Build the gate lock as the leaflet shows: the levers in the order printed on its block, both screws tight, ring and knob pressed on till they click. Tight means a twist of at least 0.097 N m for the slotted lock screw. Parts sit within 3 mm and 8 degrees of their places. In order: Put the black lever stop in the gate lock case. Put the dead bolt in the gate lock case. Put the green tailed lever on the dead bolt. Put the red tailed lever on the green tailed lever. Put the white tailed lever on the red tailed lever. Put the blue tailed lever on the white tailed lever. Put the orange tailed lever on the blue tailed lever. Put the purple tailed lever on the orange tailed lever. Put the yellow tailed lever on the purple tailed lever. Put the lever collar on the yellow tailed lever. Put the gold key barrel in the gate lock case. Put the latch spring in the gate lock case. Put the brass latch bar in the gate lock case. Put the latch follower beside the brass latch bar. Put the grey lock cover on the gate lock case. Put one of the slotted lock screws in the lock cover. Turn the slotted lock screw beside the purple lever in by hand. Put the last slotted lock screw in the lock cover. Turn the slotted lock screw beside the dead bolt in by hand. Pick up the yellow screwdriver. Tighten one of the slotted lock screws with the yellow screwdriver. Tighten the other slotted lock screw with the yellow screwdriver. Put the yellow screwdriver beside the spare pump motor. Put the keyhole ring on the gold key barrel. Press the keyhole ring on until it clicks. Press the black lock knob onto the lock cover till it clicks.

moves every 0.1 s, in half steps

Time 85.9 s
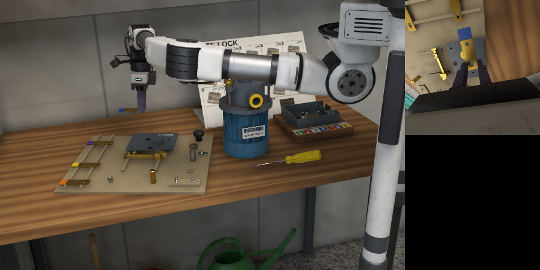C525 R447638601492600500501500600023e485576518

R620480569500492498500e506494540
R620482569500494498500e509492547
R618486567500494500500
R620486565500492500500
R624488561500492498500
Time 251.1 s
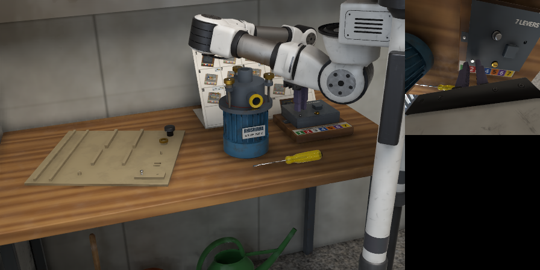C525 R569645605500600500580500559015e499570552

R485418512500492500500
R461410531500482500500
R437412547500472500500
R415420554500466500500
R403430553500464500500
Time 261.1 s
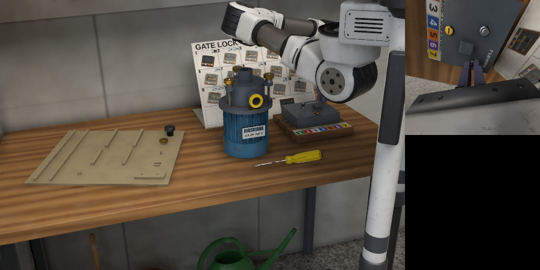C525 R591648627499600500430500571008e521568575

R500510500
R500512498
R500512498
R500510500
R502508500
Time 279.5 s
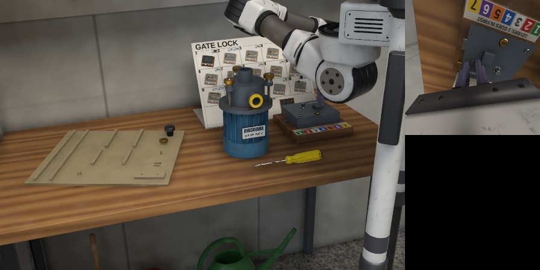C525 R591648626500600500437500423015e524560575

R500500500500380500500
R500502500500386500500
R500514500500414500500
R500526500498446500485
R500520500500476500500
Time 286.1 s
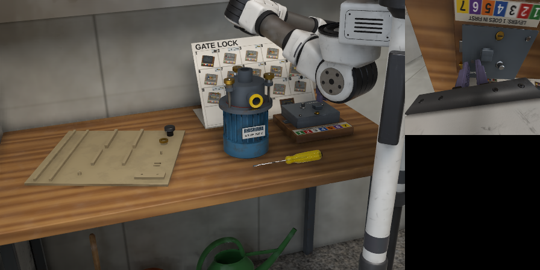C525 R591648627500600500415500447015e524559575

R500500500500380498500
R500502500500380498500
R500502500500386500500
R500514498500414500500
R500524500500446500485
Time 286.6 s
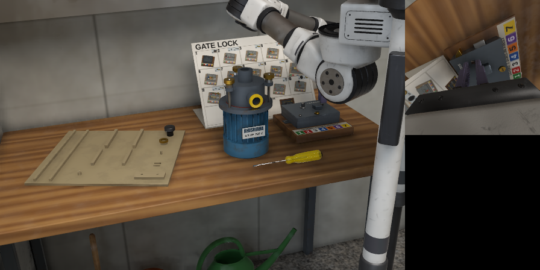C525 R591649626500600500511500401015e525557575

R500520500498474500500
hold
hold
hold
hold
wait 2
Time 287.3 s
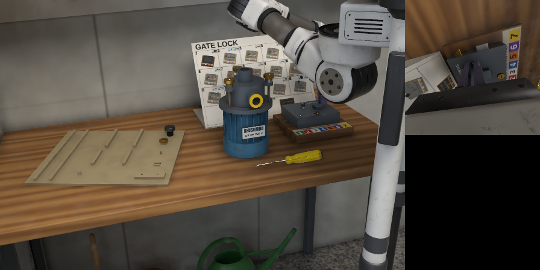C525 R591652626500600499522499403008e526557576

R500500500502546500500
R500500500502590500500
R500500500500606500500
R500500500500606500500
R500500500500608500500
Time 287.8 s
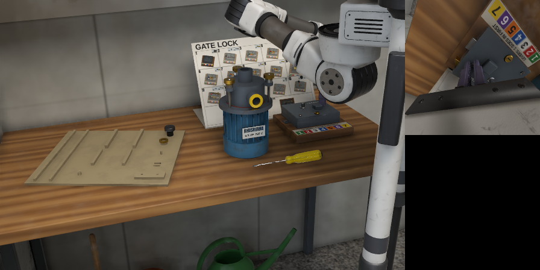C525 R591652626500600500453500412008e524562576

R500500500500608500500
R500500500500608500500
R500500500502608500500
R500500500502608500500
R500500500500608500500
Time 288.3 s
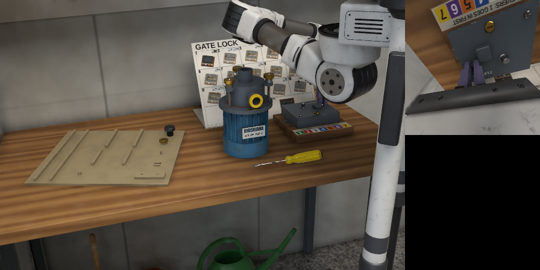C525 R591652626500600500400500492008e522567576

R500500500500608500500
R500500500500608500500
R500500500500608500500
R500500500500608500500
R500500500500608500500
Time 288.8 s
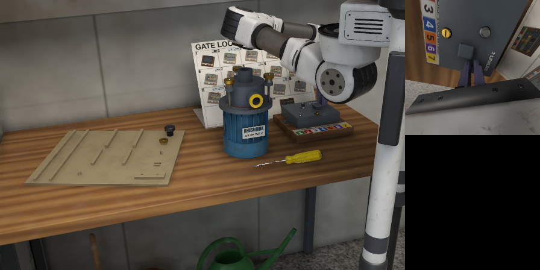C525 R591652626500600500440500580008e520571576

R500500500502608500500
R500500500502608500500
R500500502500608502500
R500500502500608502500
R500500502500610500500
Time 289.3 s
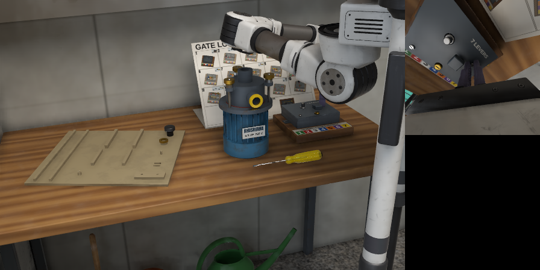C525 R591652626500600500535500594008e520574576

R500500500500610500500
R500500500502608500500
R500500502502608500500
R500500502500608500500
R500500502500608502500
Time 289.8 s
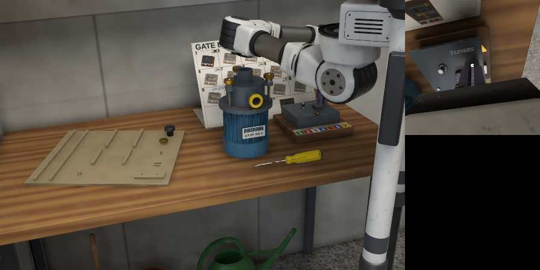C525 R591652626500600500598500520008e519577576

R500500502502608502500
R500500500502608500500
R500500500500600500500
R500500500500564500500
hold
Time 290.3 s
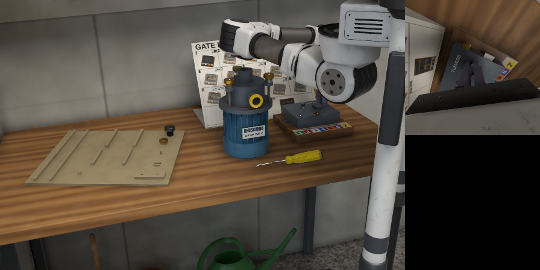C525 R591652626500600500579500439008e518578576

R500500500500504500500
hold
R500500500500500500510
R500500500500500500507
hold
hold
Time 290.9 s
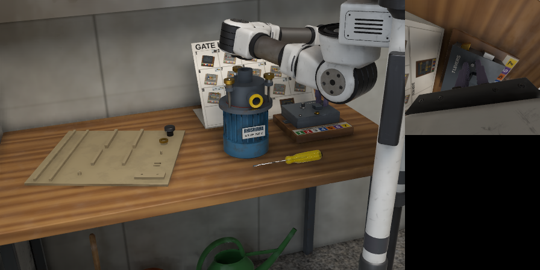C525 R591652626500600500578500437018e518578576

hold
hold
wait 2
R500478500
R500458500500496500530
R498458496500478500500
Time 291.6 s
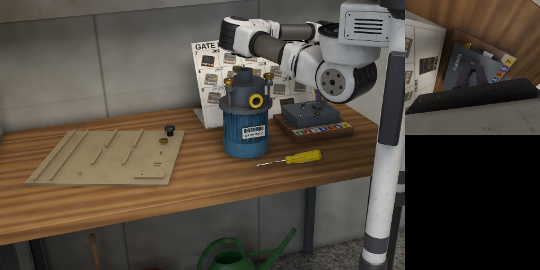C525 R591647626500600500579500438015e518576575

R497472492500454500500
R497480488500426500500
R498484486500408500500
R498486484500400500500
R496486484498398498500
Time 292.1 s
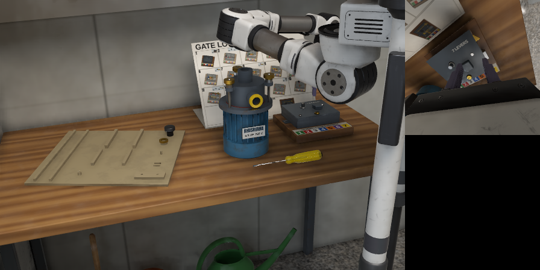C525 R591642623500600501600500502045e517570573

R496486484498396498500
R496484484500396500500
R496486482500396500500
R496486484500398498500
R496488486498406498500
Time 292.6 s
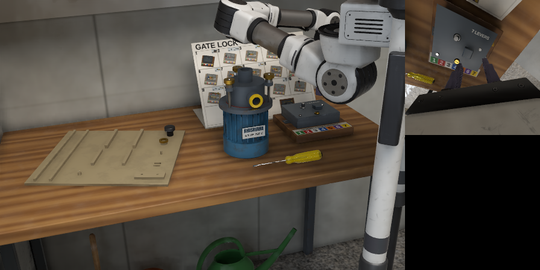C525 R590638619500600501556499583045e516563570

R496488486498416500500e503466490
R497490490500432500500
R499492492500450500500
R500496496500474500500
R500500498500492500500
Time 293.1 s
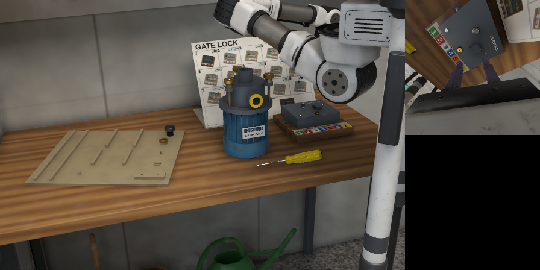C525 R589635617500600500505500600045e516557568

R500500500
hold
R500500500
R498500498
R496500498 B500499499
R494500499500498500500 B499499497
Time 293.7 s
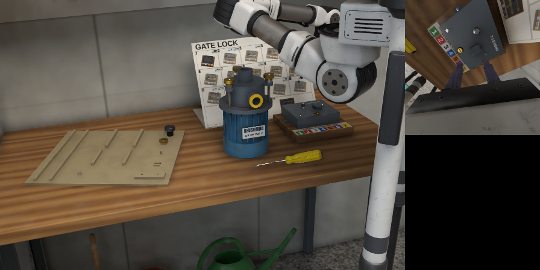C525 R589635616500600500504500600045e516557567

R492500497 B499499496
R487500495500498500500 B499499496
R483500494500498500500 B499498495
R481500494500498500500 B498497493
R479500494500496500500 B498497492
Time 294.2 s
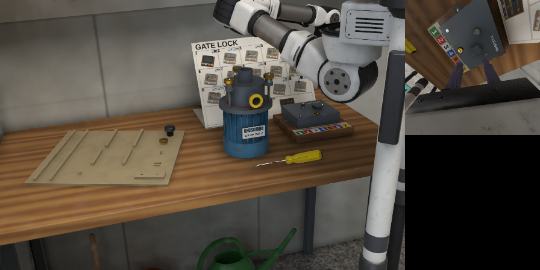C525 R589635616500600500504500600045e516557567

R477500493 B498497492
R473500491500496500500 B498497491
R471500489500496500500 B498496490
R471500489500496500500 B497495489
R466500488500496500500 B497495488
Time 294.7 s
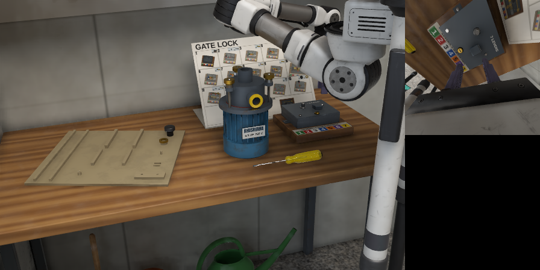C525 R589635617500600501504499600045e516556567

R462500488500494500500 B497495487
R460500486500494500500 B497495486
R460500486498494500500 B496495485
R458500485498494500500 B496494484
R456500483500494500500 B496494484
